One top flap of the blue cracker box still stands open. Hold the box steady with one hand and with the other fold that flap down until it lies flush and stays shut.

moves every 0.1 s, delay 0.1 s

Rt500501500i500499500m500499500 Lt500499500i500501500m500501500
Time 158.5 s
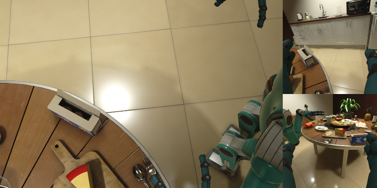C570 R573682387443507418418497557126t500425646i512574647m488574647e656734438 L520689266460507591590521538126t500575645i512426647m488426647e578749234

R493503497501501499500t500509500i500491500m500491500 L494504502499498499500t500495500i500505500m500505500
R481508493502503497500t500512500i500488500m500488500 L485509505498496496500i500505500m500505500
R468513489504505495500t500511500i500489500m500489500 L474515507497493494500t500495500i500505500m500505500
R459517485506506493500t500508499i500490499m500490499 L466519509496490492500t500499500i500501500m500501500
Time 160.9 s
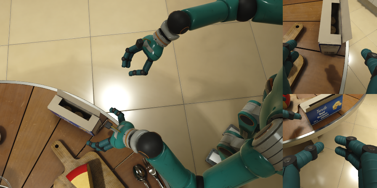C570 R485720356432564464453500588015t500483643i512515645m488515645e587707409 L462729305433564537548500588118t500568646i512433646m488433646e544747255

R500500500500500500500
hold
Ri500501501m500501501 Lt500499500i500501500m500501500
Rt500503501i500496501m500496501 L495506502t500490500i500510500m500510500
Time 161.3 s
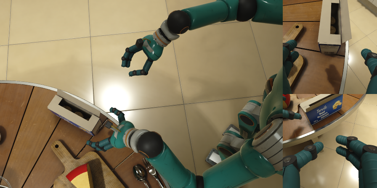C570 R485720356432564464453500588023t500479645i512519646m488519646e587707409 L462729305433564537548500588118t500568646i512433646m488433646e543747255

R500499500 L488515505t500487500i500512500m500512500
Rt500504500i500495500m500495500 L482522509i500512500m500512500
R499500500t500505500i500494500m500494500 L478525511t500494500i500512500m500512500e500504511
Rt500505500i500494500m500494500 L478524511t500496500i500512500m500512500e498504513
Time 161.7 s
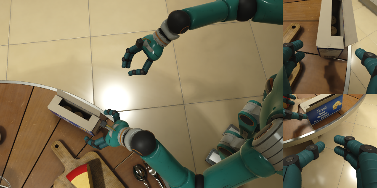C570 R485720356432564464453500588014t500483645i512514647m488514647e587707409 L455737308433564537548500588091t500555646i512447646m488447646e544748257

Rt500505500i500494500m500494500 L481521510t500496500i500512500m500512500e498502511
Rt500505500i500494500m500494500 L485517508500500500500t500494500i500512500m500512500
Rt500505500i500494500m500494500 L490511506t500492500i500512500m500512500
Rt500505500 L494507504t500491500i500505500m500505500
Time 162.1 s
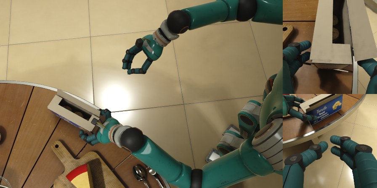C570 R484720356432564464453500588000t500489646i512507647m488507647e587707409 L449744312433564537548500588070t500549646i512462647m488462647e543748261

Rt500505500 Lt500491500i500505500m500505500
Rt500503499i500497499m500497499 L500501500t500491500i500504500m500504500
Rt500506497i500495497m500495497 Li500501500m500501500
Rt500507497i500494497m500494497 Lt500498500i500503500m500503500
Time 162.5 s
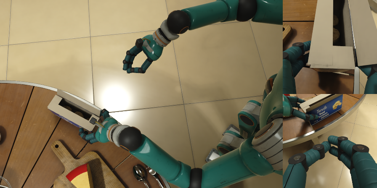C570 R484720356432564464453500588000t500495645i512503646m488503646e587707409 L448745313433564537548500588059t500541646i512465647m488465647e543749261

Rt500510495i500492496m500492496 Lt500494499i500506499m500506499
Rt500502499i500498499m500498499 Lt500491498i500509498m500509498
Rt500501500i500499500m500499500
Lt500488499i500510499m500510499
L500496500t500488499
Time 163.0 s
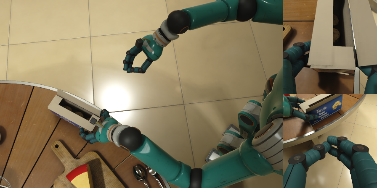C570 R484720356432564464453500588000t500494645i512503646m488503646e587707409 L448745312433564537548500588056t500540645i512467646m488467646e543749261

Rt500501499 L502491501
L511487505500503500500
L523486512500506500500e503502499
Rt500502499i500498499m500498499 L532490516500508500500e508505499
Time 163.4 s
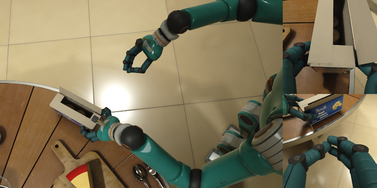C570 R484720356432564464453500588000t500494645i512503646m488503646e587707409 L453740315435564540552500585056t500540646i512467647m488467647e543748261

L535495517500509500500e512507497
L536498517501509500500e513507496
L536499517501509500500e514507497
L533500516500508500500e512506498
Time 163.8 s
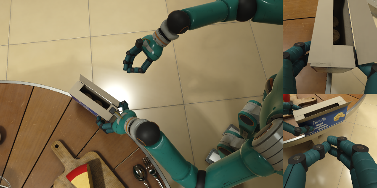C570 R484720356432564464453500588000t500494645i512503646m488503646e587707409 L469739322440564548563500578056t500540646i512467647m488467647e548751259

L529500514500507500500e510504498
L522501510500506500500e508503499
L515500507500504500500
L509500504500502499500
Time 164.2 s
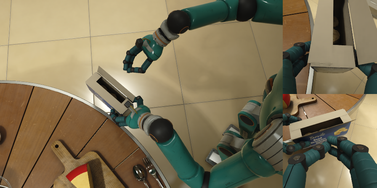C570 R484720356432564464453500588000t500494645i512503646m488503646e587707409 L479739327444564553569500573056t500540646i512467647m488467647e552753259

L504500502
hold
hold
R499509499
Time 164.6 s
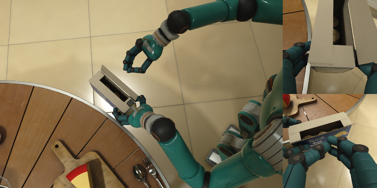C570 R484720356432564464453500588000t500494645i512503646m488503646e587707409 L480739328445565553569500572056t500540646i512467647m488467647e552753259

R498517498
R496521496
R493521495
R491518492
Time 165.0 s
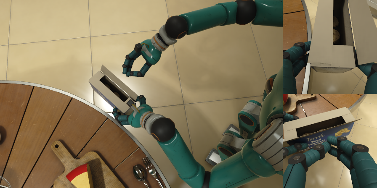C570 R483728355432564464453500588000t500494645i512503646m488503646e587710406 L480739328445565553569500572056t500540646i512467647m488467647e552753259

R490512489
R489503489
R490496490
R490491490
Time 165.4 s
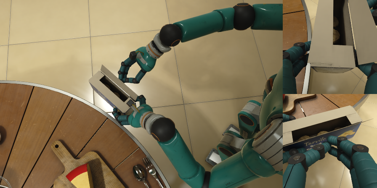C570 R478730350433564464453500588000t500494645i512503646m488503646e585709400 L480739328445565553569500572056t500540646i512467647m488467647e552753259

R490490490
R490490490
R490491490
R489494489
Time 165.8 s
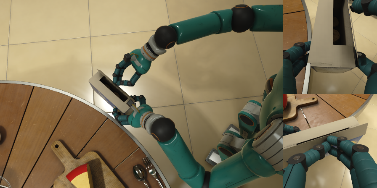C570 R473726345432564464453500588000t500494645i512503646m488503646e581704395 L480739328445565553569500572056t500540646i512467647m488467647e552753259

R489497489
R491502490
R494506493
R496507496
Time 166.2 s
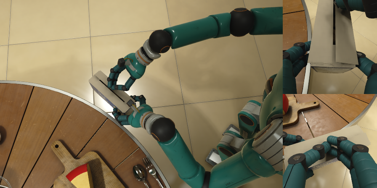C570 R470727342433565464453500588000t500494645i512503646m488503646e579700388 L480739328445565553569500572056t500540646i512467647m488467647e552753259

R498506498
hold
R500502500
hold
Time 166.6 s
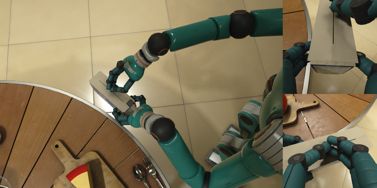C570 R469729341432564464453500588000t500494645i512503646m488503646e579701387 L480740328445565553569500572056t500540646i512467647m488467647e552753259

hold
R502490501 L497499499
R504479502t500496500i500505500m500505500 L492498496500499501500
R506473504t500486501i500515501m500515501e499490513 L482497492500496501500
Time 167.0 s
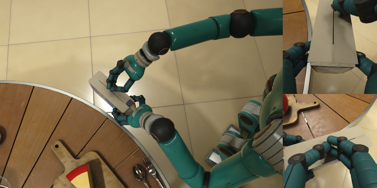C570 R470724342432564464453500588000t500493645i512504646m488504646e579699388 L478739327445565553569500572056t500540646i512467647m488467647e551752259

R509473505t500480501i500517500m500517500 L474495487500493500500
R512472506i500519500m500519500 L470495485501492500500
R513473507t500490500 L469497485500492500500e488494504
R512477507 L469499485500493500500e489495505
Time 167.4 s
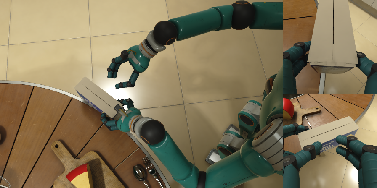C570 R475713344432564464453500588032t500474646i512523646m488523646e579697395 L466738321439564547561500579056t500540646i512467647m488467647e546750259

R511481506 L469500486500493500500e489494504
R508487504 L470503485500492501500e490495503
R505492503 L471505486500492501500e492496503
R503496501 L477510489500494500500e496498503
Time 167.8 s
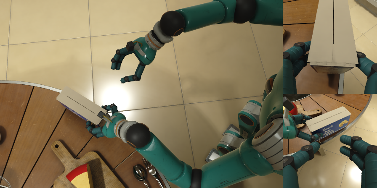C570 R479706346432564464453500588037t500473646i512526646m488526646e580695399 L451739314434564539551500586056t500540646i512467647m488467647e541748261

L484511493500496500500
L492513496
L497511498500499501500
R500500500 L500508500
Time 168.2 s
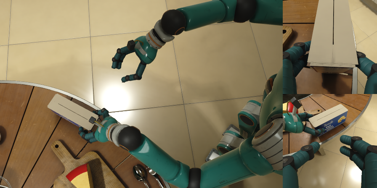C570 R479706346432564464453500588037t500473646i512526646m488526646e580695400 L448744312433564537549500587056t500540646i512467647m488467647e542748261

L500505500
hold
L500501500
hold
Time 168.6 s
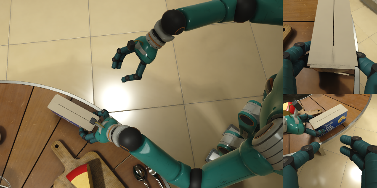C570 R479706346432564464453500588037t500473646i512526646m488526646e580695399 L448745313433564537548500587056t500540646i512467647m488467647e543749261

hold
L501500500t500494499i500505499m500505499
Lt500499500i500500501m500501500
Lt500502500i500498500m500498500
L500499499t500503500i500497500m500497500
L501499499t500503500i500496500m500496500
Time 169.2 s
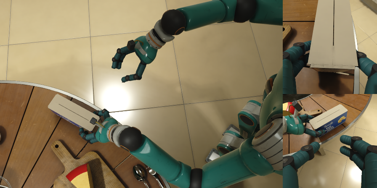C570 R479706346432564464453500588037t500473646i512526646m488526646e580695399 L448745312433564537548500587062t500543646i512465647m488464647e543749261

L502498499t500507500i500490500m500490500
L506493497t500515500i500482500m500482500
L511486494t500515500i500481500m500481500
L518478490t500509499i500486499e501498493
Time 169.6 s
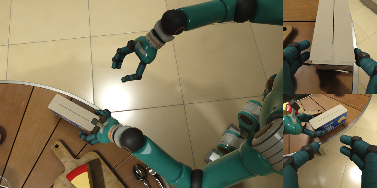C570 R479706346432564464453500588037t500473646i512526646m488526646e580695399 L451742311433564537548500587090t500556646i512449648m488449647e543748259

L523471487e500497492
L524469487e497495491
L522470488i500499500e495493491
L517475490t500500501e494492491
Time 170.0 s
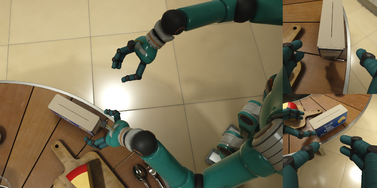C570 R479706346432564464453500588037t500473646i512526646m488526646e580695400 L462728305433564537548500588099t500558645i512442647m488443647e543747255

L512481493e494490488
L506491497e496493490
L502497499e498497496
Le499499500
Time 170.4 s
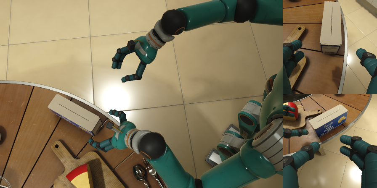C570 R479706346432564464453500588037t500473646i512526646m488526646e580695400 L464724304433564537548500588099t500558646i512442647m488443647e541744252

hold
hold
hold
hold
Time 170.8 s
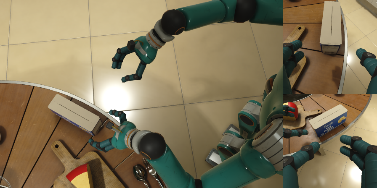C570 R479706346432564464453500588037t500473646i512526646m488526646e580695400 L464724304433564537548500587099t500558646i512442647m488443647e541744252

hold
hold
hold
hold
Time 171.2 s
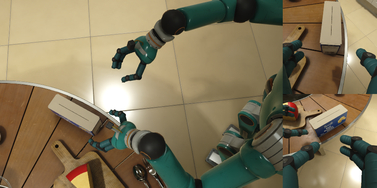C570 R479706346432564464453500588037t500473646i512526646m488526646e580695400 L464724304433564537548500587099t500558646i512442647m488443647e541744252

done
